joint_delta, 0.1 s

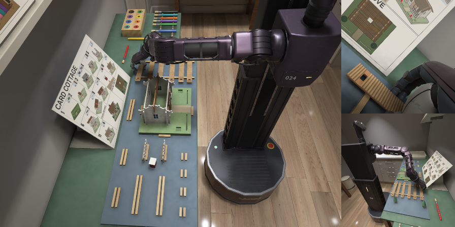R joints -35 87 -118 80 130 62 81, -185 -630 31, 0 0 -100, -6 -100 0, 22, tips 13 23 104, 19 57 105, 5 57 105, -8 34 52, -17 33 47. Torso joints 694. Base. Camera 740 -430 877, -60 -4 -80, 0 100 -5

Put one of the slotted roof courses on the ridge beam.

R491514493514491514510485t501510498i499494498m500495498r500500498l500500499 B500500500
